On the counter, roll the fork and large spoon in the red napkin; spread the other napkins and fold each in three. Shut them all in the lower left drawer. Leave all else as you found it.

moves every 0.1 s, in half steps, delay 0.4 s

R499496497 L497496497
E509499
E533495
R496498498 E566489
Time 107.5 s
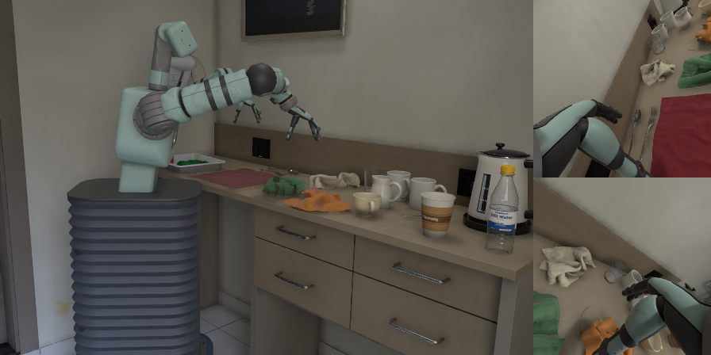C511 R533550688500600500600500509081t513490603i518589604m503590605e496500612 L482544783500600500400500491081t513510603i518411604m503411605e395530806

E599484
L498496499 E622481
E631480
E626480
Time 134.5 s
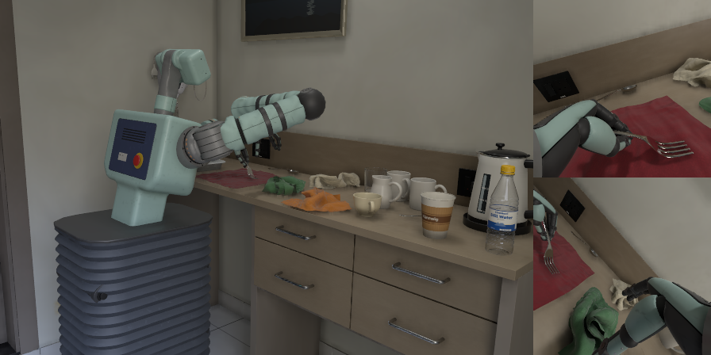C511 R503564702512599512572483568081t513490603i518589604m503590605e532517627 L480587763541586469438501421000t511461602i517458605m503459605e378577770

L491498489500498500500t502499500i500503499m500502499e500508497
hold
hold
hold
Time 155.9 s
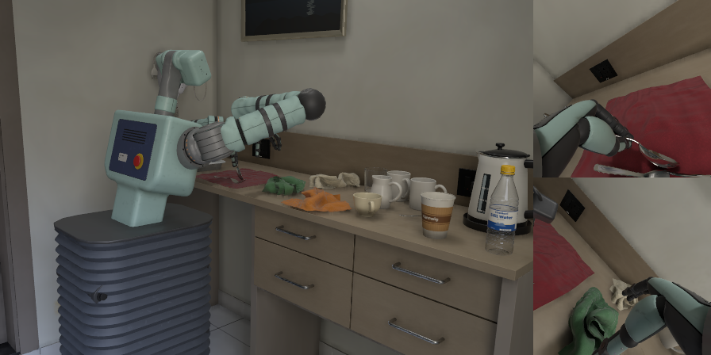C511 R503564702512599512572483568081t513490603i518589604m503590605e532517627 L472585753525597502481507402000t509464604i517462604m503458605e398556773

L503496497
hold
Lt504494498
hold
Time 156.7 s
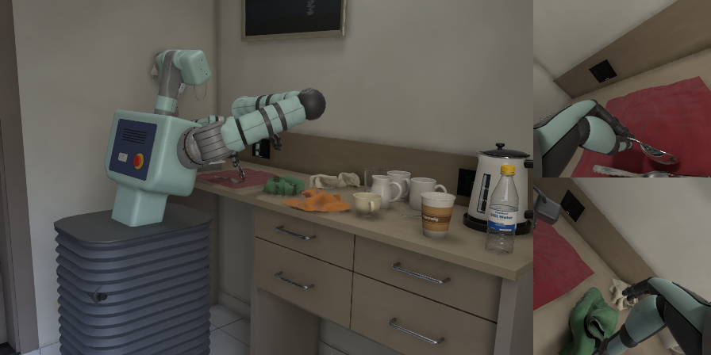C511 R503564702512598512572483568081t513490603i518589604m503590605e532517627 L472585752525597502481507402000t510465604i518462604m504458605e399556773

L502500487500502497500e504506499
L503504485500502497500t505494498e507506499
L505504485500504497500e507502499
L504504483500504497500e504500499
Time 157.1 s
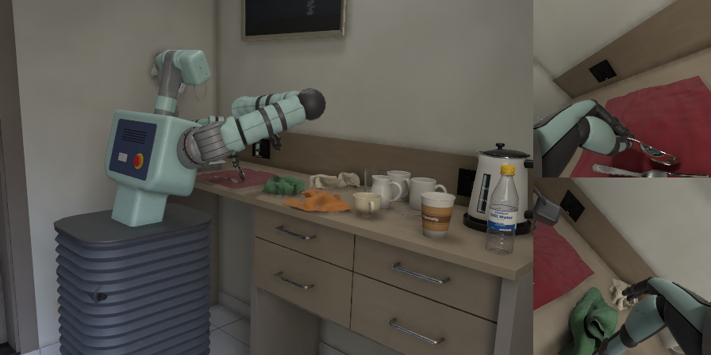C511 R503564702512598512572483568081t513490603i518589604m503590605e532517627 L473585752525597502481507402000t510465604i518463604m504458605e399555773

L501504486497502497500e504498499
L498504491497502497500e497504500
L493506495500502497500
L490506501500500497500
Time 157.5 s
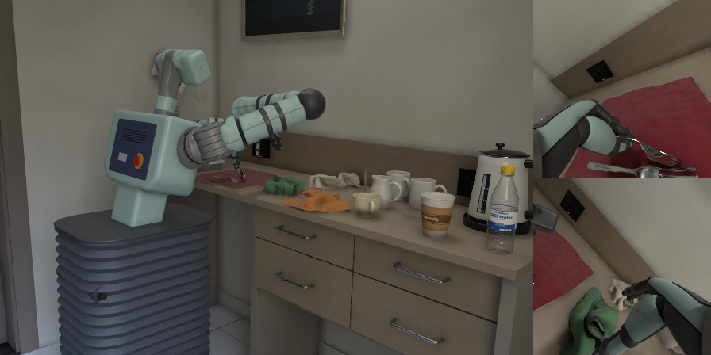C511 R503564702512599512572483568081t513490603i518589604m503590605e532517627 L474587749527596501479507403000t510465604i518463604m504458605e401555773

L487508503499500496500
L487508506
L488508505500500497500
L490508504
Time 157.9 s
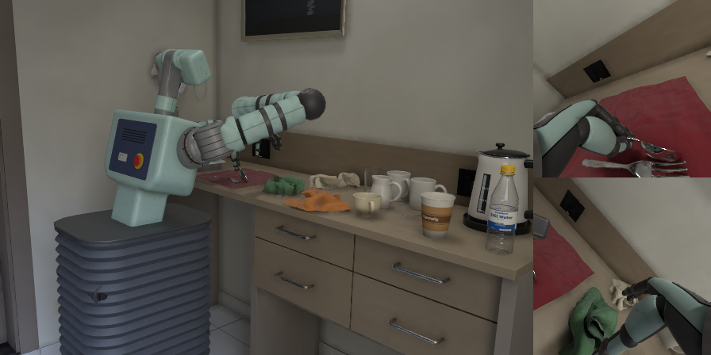C511 R503564702512598512572483568081t513490603i518589604m503590605e532517627 L473589748529596500478507403000t510465604i518463604m504458605e399556773

L490510501
L491510502
L491510502
L494506500
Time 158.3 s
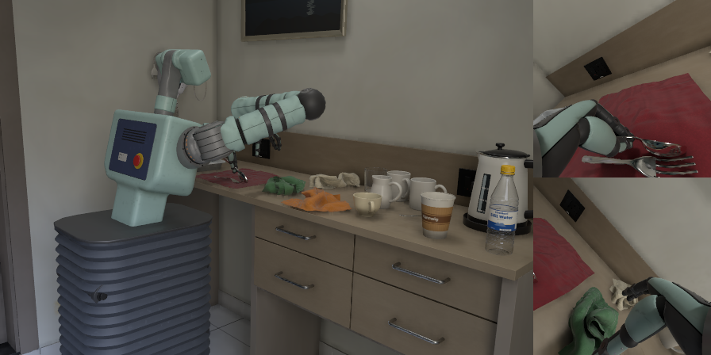C511 R503564702512598512572483568081t513490603i518589604m503590605e532517627 L471591749532595500478507403000t510465604i518463604m504458605e395559774

L496504498
Lt505493498
Lm500503499
L499496498i499502499
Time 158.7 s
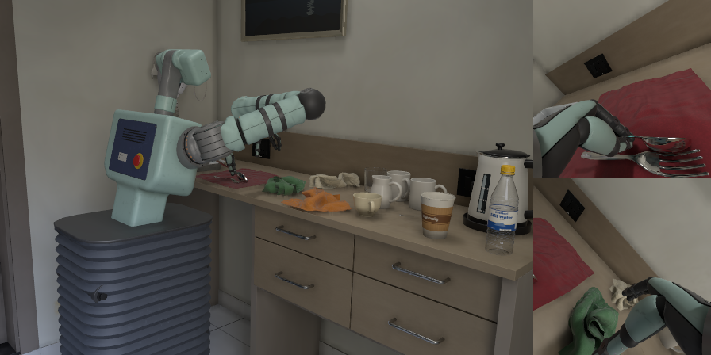C511 R503564702512598512572483568081t513490603i518589604m503590605e532517627 L470594750532595500478507403000t510465604i518463604m504458605e393561774

Lt506492498
Lt504494498m500502499
Lt502498500i500501500m500501500
Lt500501500i500499500m500499500
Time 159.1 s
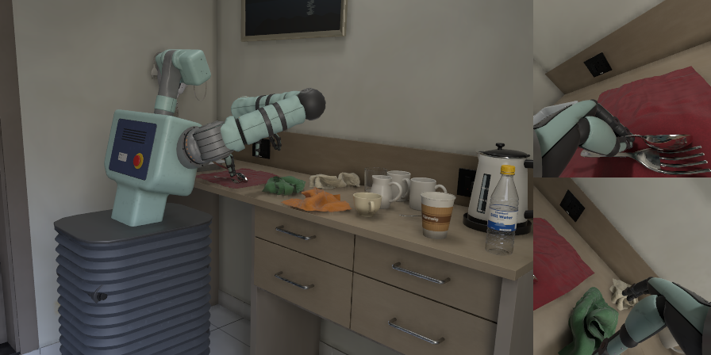C511 R503564702512598512572483568081t513490603i518589604m503590605e532517627 L469595750532595500478507403000t510465604i518463604m504459605e393561774

Li501498501m500498500
Lt501502500m500497500
Lt501502500i501496502m500497500
Lt502506500i500493502m500494500
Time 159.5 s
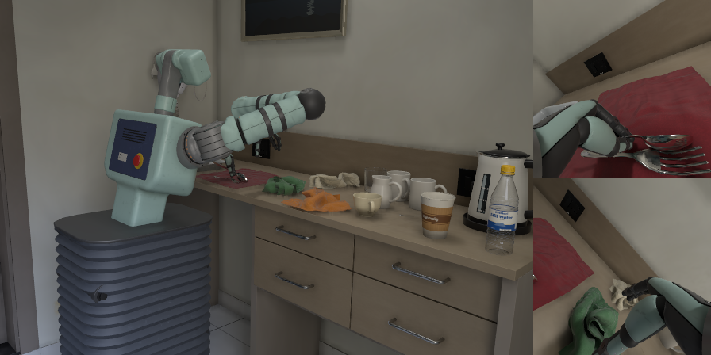C511 R503564702512598512572483568081t513490603i518589604m503590605e532517627 L469595750532595500478507403000t510466604i518463604m503458606e393561774

Lt503511500i500486502m500489500
Lt503515500i500482502m500488500
Lt502511500i500484501m500490500
Lt501505500i500488499
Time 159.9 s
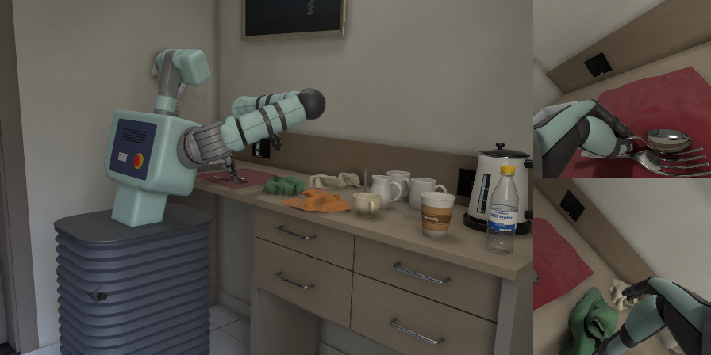C511 R503564702512598512572483568081t513490603i518589604m503590605e532517627 L469595750532595500478507403000t510469604i518460605m503455606e393561774

Lt500499500i500495498
Lt500498500
hold
hold
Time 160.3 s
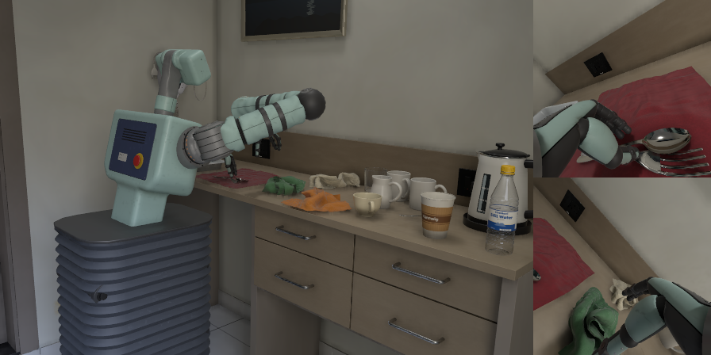C511 R503564702512598512572483568081t513490603i518589604m503590605e532517627 L469595750532595500478507403025t512481604i518445607m503443606e393561774

hold
L497484500500502500500t500505500i500495500m500495500
L494472502500504500500t500507500i500493500m500493500
L485464505500510503500
L474462507501516504500
L461474510501522507500
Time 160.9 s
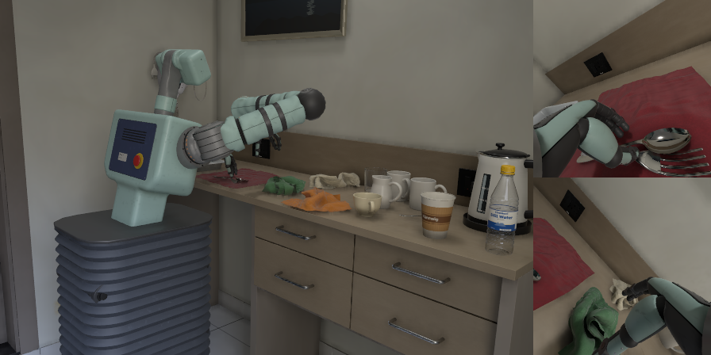C511 R503564702512598512572483568081t513490603i518589604m503590605e532517627 L469594750531595500478507403026t512480604i518441605m503442606e392560774

L451486513502526511500
L446490515503528513500
L445490513503530513500
L447492512503530513500e419484488
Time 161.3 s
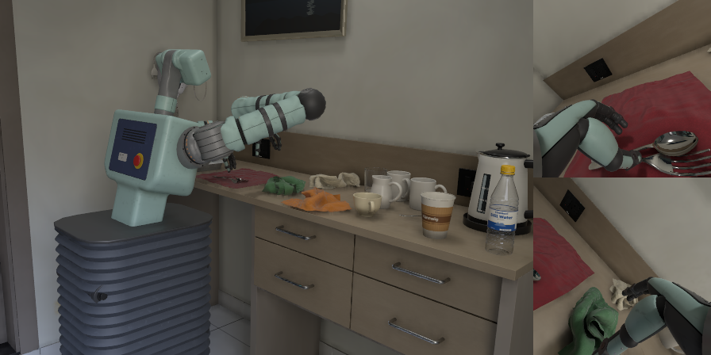C511 R503564702512598512572483568081t513490603i518589604m503590605e532517627 L465587752529596497468507405039t512486604i518435605m503435606e383555775

L448492513503528513500
L448492513503528513500
L448492513503528513500
L458494510502522509500
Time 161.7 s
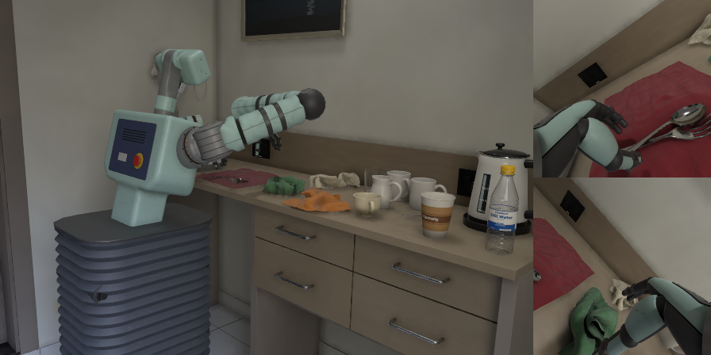C511 R503564702512599512572483568081t513490603i518589604m503590605e532517627 L455586755520598494450505413039t512487604i518435605m503435606e370552774

L473494505501516507500
L486496502
hold
L500498497500500500500
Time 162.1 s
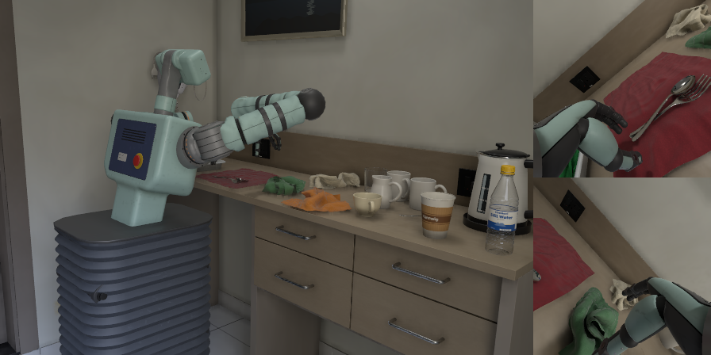C511 R502564702512599512572483568081t513490603i518589604m503590605e532517627 L441585758509599494431501428039t512487604i518435605m503435606e349541768

hold
R497498497
L499498498
R500500497e500498503 Le503506503
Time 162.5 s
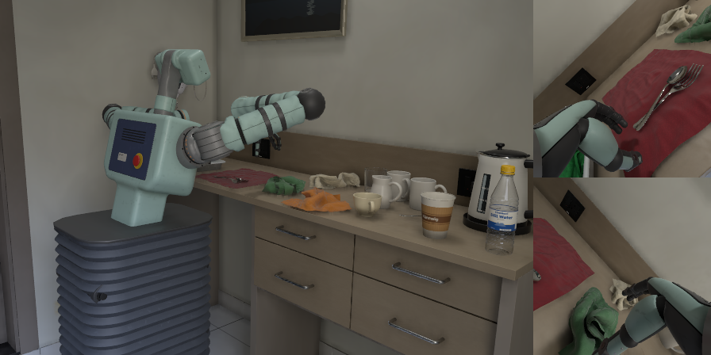C511 R503564702512599512572483568081t513490603i518589604m503590605e532517627 L439585759506600493427500431039t512487604i518435605m503435606e347539767

Re498494501 Le504504502
Re498490501 L497498497e503502500
Re497492503 Le502504499
Re496490501 Le502502496
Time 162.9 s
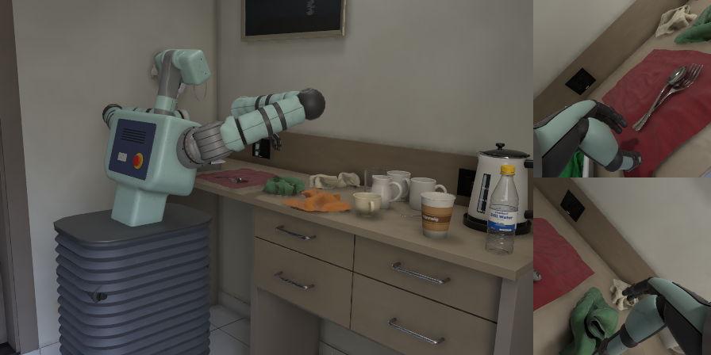C511 R502564702512599512572483568081t513490603i518589604m503590605e532517627 L439585759506600493427500432039t512487604i518435605m503435606e347539767

Re496490501 Le503500495
Re496490501 L500500497e503500495
R499500498500500500500e494490500 Le502498493
R500498497e494490500 Le501496492
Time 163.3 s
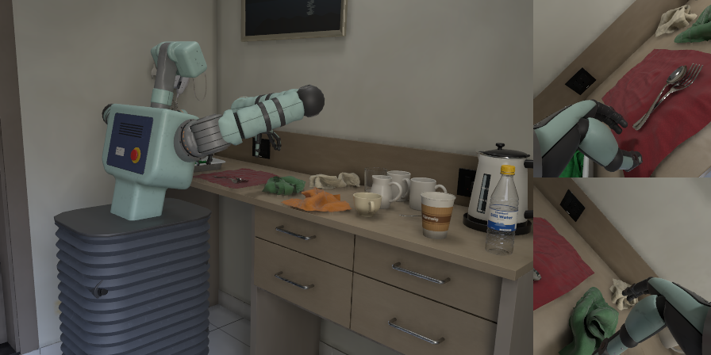C511 R502564702513598512572483568081t513490603i518589604m503590605e531513627 L439585759506600493427500432039t512487604i518435605m503435606e347538766

R499496496e496492498 L499496498e501496492
Re496494498 Le500498494
R499496498
Re498498501 L500496497e502500499
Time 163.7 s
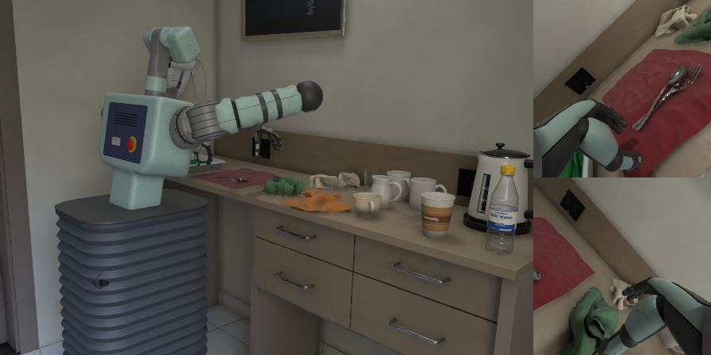C511 R502564702513598512572483568081t513490603i518589604m503590605e530511627 L439585759506600493427500432039t512487604i518435605m503435606e347538765

hold
hold
hold
hold
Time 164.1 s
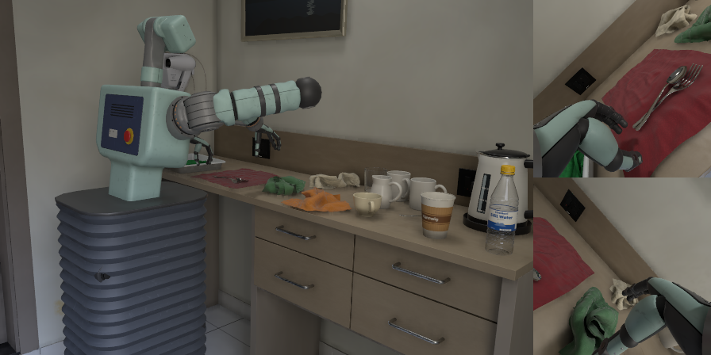C511 R502564702513599512572483568081t513490603i518589604m503590605e529509627 L439585759506600493427500431039t512487604i518435605m503435606e346537763

R499496498 Lt500498500m500501500
R493502501t500506501i500494501m500494500 L499498498t500494500i500505500m500506500
R484510506500500503500t500511501i500489501m500488500 L496500498
R472520514498500507500t500511501i500488501m500488500 L492502499i500505500
R460528518497500508500t500512500i500489500m500488500 L490506501i500501500
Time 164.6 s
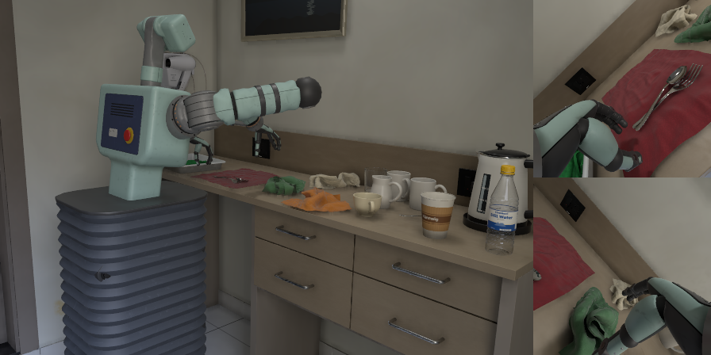C511 R502564702513599512572483568081t513490603i518589604m503590605e529509627 L439585759506600493427500431039t512487604i518435605m503435606e346536763

R457532521497500508500t500512500i500489500m500488500 L492508499t501494499i499504499m500503499
R456532522498500510500t500512500i500489500m500488500 L490506498503500500500t500499500i500501500m500501500
R456532522499500508500t500513500i500489500m500488500 L490506498t500496499i500504499m500502499
R456534519499498508500t500504500i500495500m500495500 L490506498t500502500i500500501m500499500
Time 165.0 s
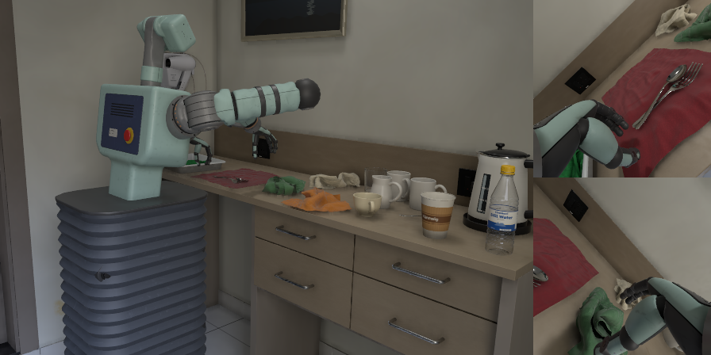C511 R499567704510599511572485568068t513499605i518579606m503580605e529511631 L438586759506600493427500431029t512481604i518439605m503440606e345536763

R456534519498498510500t500509499i500495499m500498499 L490508498
R458534518498500510500t500499500i500497500m500498500 L490508498
R459536517498500507500t500503500i500496500m500495500 L492506499
R458538515t500503500i500497500 L492506499
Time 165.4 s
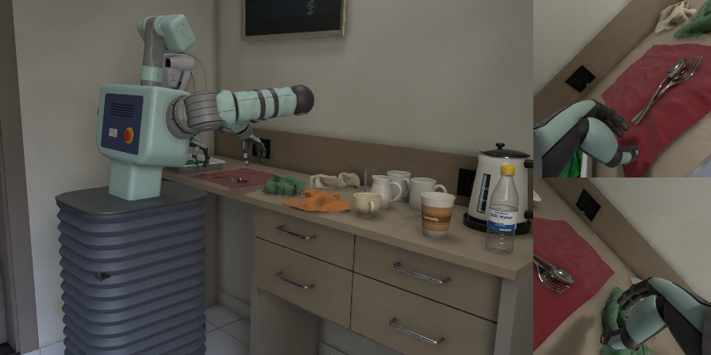C511 R488576710503600509573492568038t513514605i518565606m503564605e524517644 L436589759506600495427500431023t513478604i518442605m503442605e343537762

R459538514498500501500t501509499i500494499m500498500 L490508498501500502500
R461536513498500504500t502521494i500487496m500495498 L490506498
R470528508t500502500i500498500m500499500 L493504498
R481516503t499495501i500504501 L496502498
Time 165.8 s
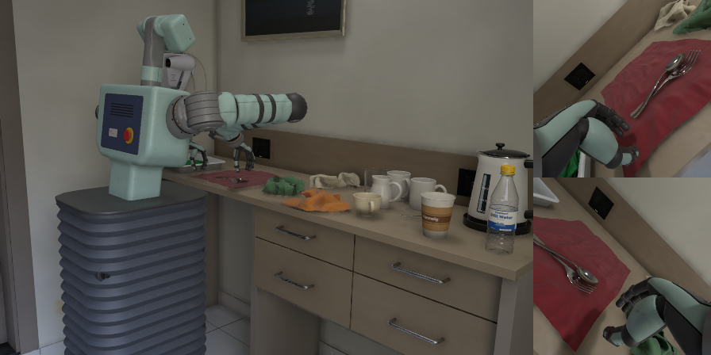C511 R478585715497600506573498568032t513516604i518561605m504561605e519524653 L434591760506600495427501432026t513480604i518441606m503441605e341537761

R492506499500500500500m500502501
hold
hold
hold
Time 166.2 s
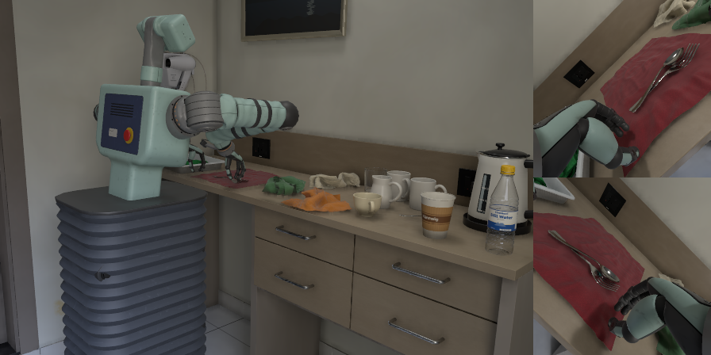C511 R471593718495600505573500568014t514528602i518553604m504558604e515529658 L432593760505600495427500432026t513480604i518441606m503441605e340537760

R499500498 L500500497
R499504498 L500504497501500502500
R500506497499500498500 L500506497
R502508499 L500508497501500502500
R502510499499500498500 L500508497
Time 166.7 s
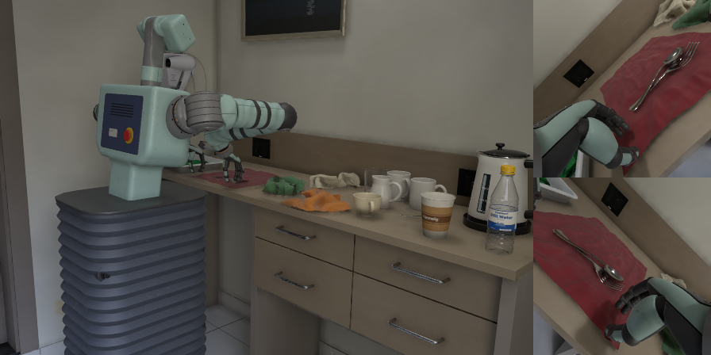C511 R470593718495600505573500568026t512520604i518559605m504559605e514529658 L432593760505600495427500432026t513480604i518441606m503441605e340537760

R502508499499500498500 L502508499503500500500
R500508497499500498500 L502510499504500502500
R499508498499500498500 L500510497
R500508500 L500506497
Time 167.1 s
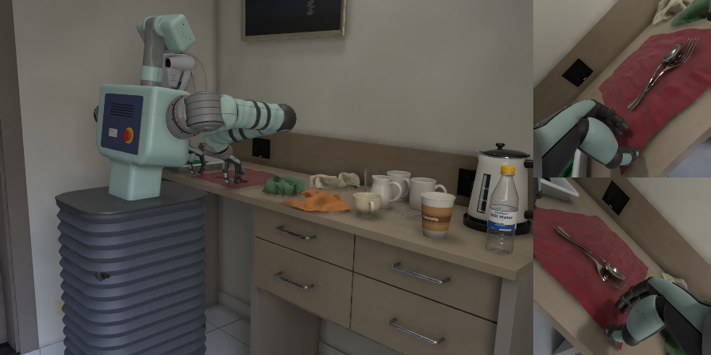C511 R470596718496600504573500568026t512520604i518559605m504559605e513531659 L432596760504600496427500432026t513480604i518441606m503441605e341539760

R500506497 L500504497501500502500
hold
hold
hold
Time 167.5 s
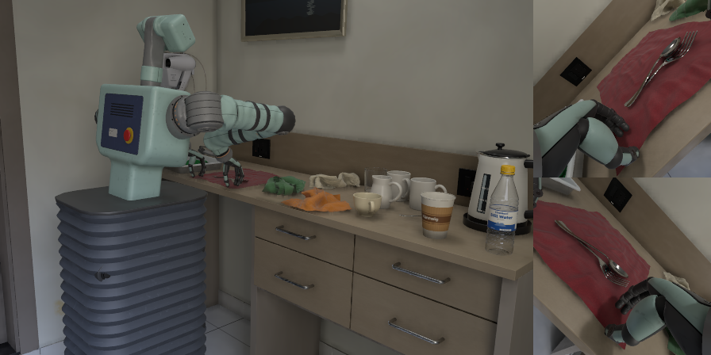C511 R470598718497600503573500568026t512520604i518559605m504559605e513533660 L432598760503600497427500432026t513480604i518441606m503441605e341542760

R502500499t500503500i500498500m500498500 L500500500t500498500i500504499m500502500
Rt500505500i500495500m500496500 Lt500496500i500506499m500505500
R502500499 L502500499i500506500
R503500500t500505500i500495500m500496501 L503500500m500504500
Rt500504500i500495500m500496501 Lt500497500i500504500m500504500
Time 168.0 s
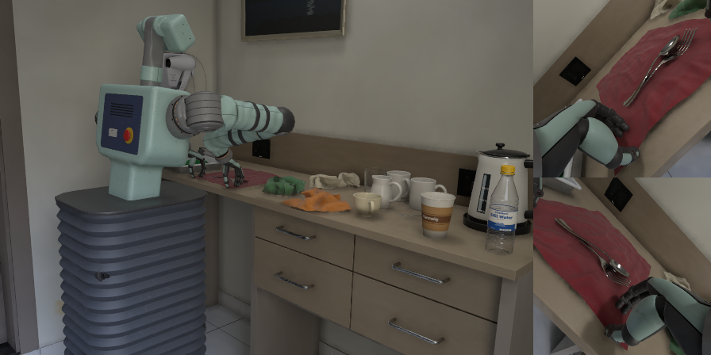C511 R470599718498600503573500568026t512520604i518559605m504559605e513533660 L432599760503600498427501432026t513480604i518442606m503441605e342542760

R502500499t500504500i500495500m500496500 L502500499i500505500m500504501
R502502499t500504500i500495500m500495500 L502500499t500497501i500505500m500504501
R502502499t500505500i500495500m500495500 L502500499t500497500i500505500m500504500
R502502499t500505500i500495500 L502502499t500496500i500506500m500505500
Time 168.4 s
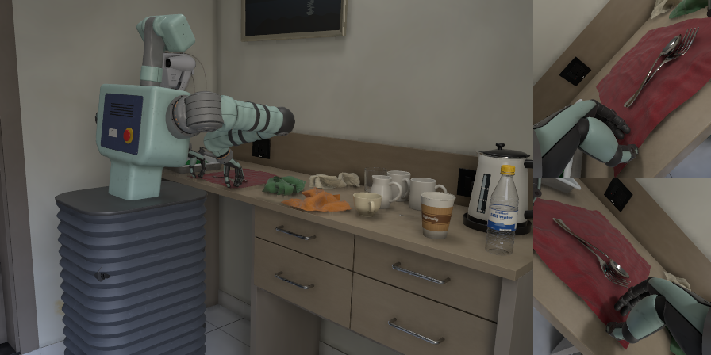C511 R471599719497600503573500568017t513524604i518554605m504554605e513533659 L433599761503600498427501432017t513476604i518447605m503447605e342542760

R503502497499500498500t500506500i500494500m500495500 Lt500494500i500506500m500505500
Rt500506500i500494500m500495500 L500502500i500507499m500505500
Rt499506500i500494499m500495500 Lt499494500i500508498m500505500
Rt499506499i500494498m500495500 Lt499499499i500508498m500505500
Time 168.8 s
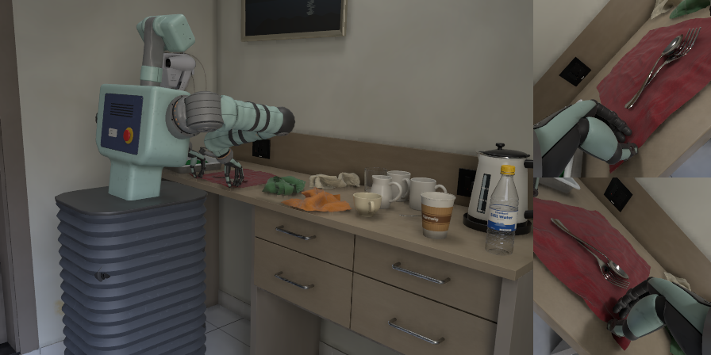C511 R471599719497600503573500568009t513528605i518548606m504550605e513533659 L433599761503600498427501432011t513475605i518452606m503451605e343542760

R502504499t499508499i500494498m500495500 Lm500505500
R502504499t499503499i500498500m500494500 Lt500492498m500501499
Rm500494500 Lt501484495i499506497m501502498
Rt499510497i499495498m500498499 Lt502476492i498510495m501504497
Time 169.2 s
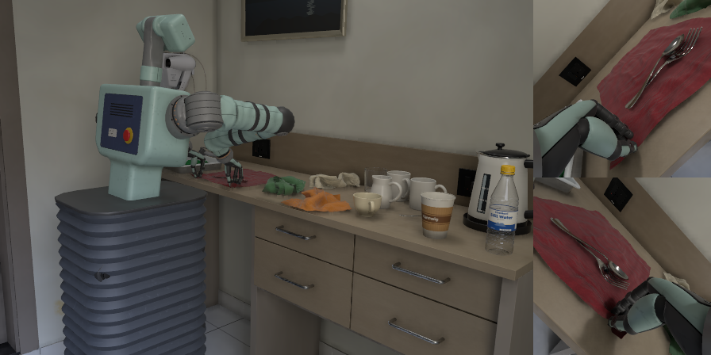C511 R471599719498600503573500568001t514532605i518544606m504546605e513533660 L433599761503600498427500432003t514472605i518457606m503456605e343542760

Rt501519494i498490496m500496497 Lt502477491i498510495
Rt502527490i498486494m500495496 Lm500506497
Rt502527489i498485493m500494496
Rm501495497 L502502499i497511495m500507497
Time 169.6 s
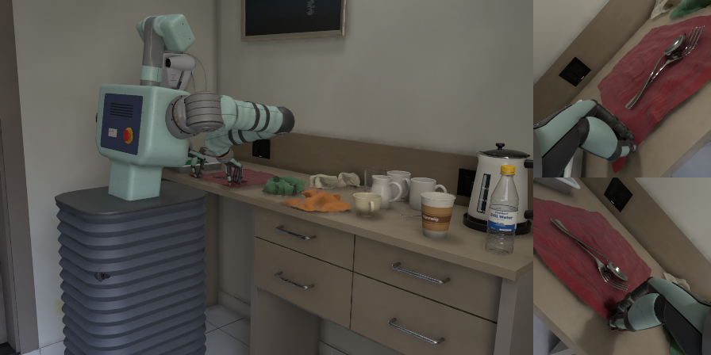C511 R471599719498600503573499568000t513531606i518543606m504541606e513533660 L433599761502600498427500432000t514469604i518463604m504459605e343542760

Lt503481492
Lt503480492
hold
hold
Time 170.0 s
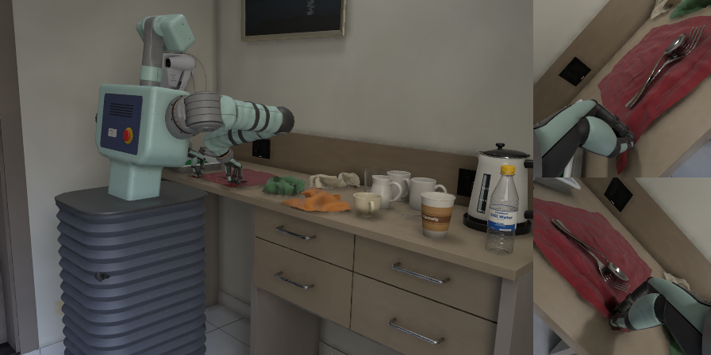C511 R471599719498600503573500568000t513534606i517543606m503538603e513533660 L433599761503600498427500432000t512466604i519462604m503459605e343543760

R503500497 L500498500i498511494m501507496
R503494497 L500492500t503479491
R504486499 L501484502i498511494
R503478500 L503478500
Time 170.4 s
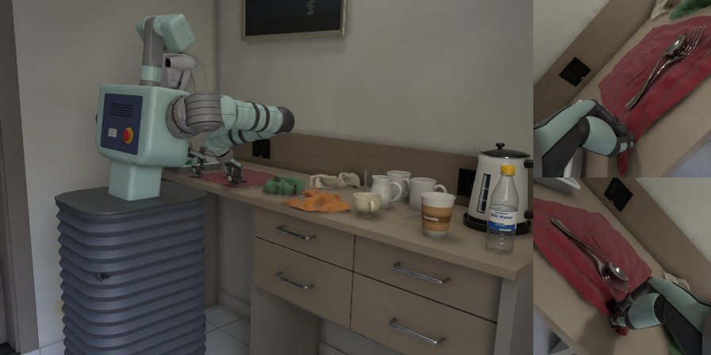C511 R471599719498600503573500568000t513535605i518544606m504538604e513533660 L433599761503600498427500432000t512466604i518463604m503459605e343543760

R504478502498500504500 L504478502497500503500t505482492m500506497
R508480503495500510500 L507480505491500505500
R511482506494500511500 L511480506490500506500
R512482508494500511500 L512480508491500508500i499510495m499505496
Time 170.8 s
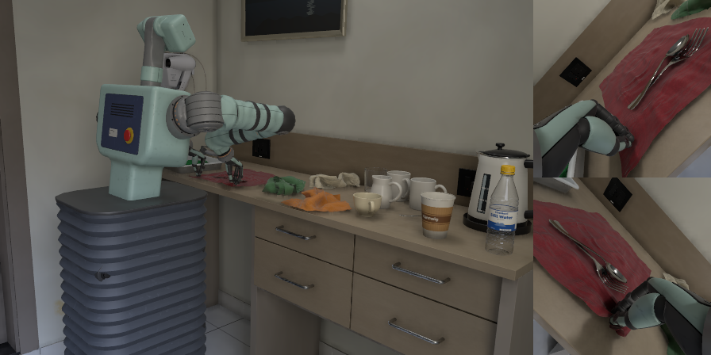C511 R472597720498600502573500568000t513535605i518544606m504539604e513532659 L434597762502600498427500432000t510463604i517462604m504461604e343542761

R512482508494500511500 L511482509489500509500
R512482508494500511500 L509482508488500508500t504485493i499508496m499504497
R508486506495500510500 L508484503491500505500t503494497i501502499m500501499
R505488503497500508500 L505488503495500504500t502500499i502499500m500499500
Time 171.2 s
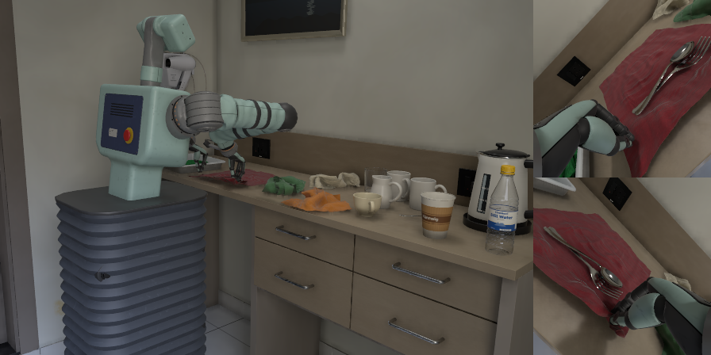C511 R474593721492600498573507568000t513535605i518544606m504539604e515530658 L435593763498600492427493432000t511463604i517462604m505460605e345539762

L503492500497500503500i502500500
R502496499 Li501500500
hold
hold
